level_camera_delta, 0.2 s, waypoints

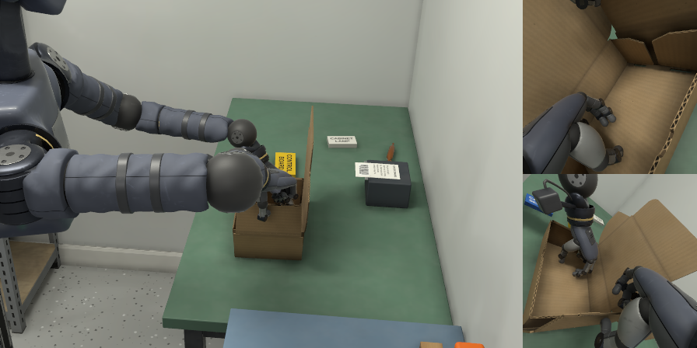R 47 848 1292, 19 98 8, 54 -17 82, 26, tips 17 19 106, 16 75 108, 6 44 74, -10 40 66, -21 39 59. L 47 968 1447, 0 100 1, -84 0 54, 38, tips 14 -20 124, 23 -73 125, 6 -75 125, -10 -41 65, -21 -39 59. Base. Camera 1785, 1 50 86, 100 -2 0

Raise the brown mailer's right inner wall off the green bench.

R500506458500500500499t501501499i500500500m500500500r500500500l500500500 L496518499500500501501t501501501i500499501m500500500r500500500l500500500 B500500500
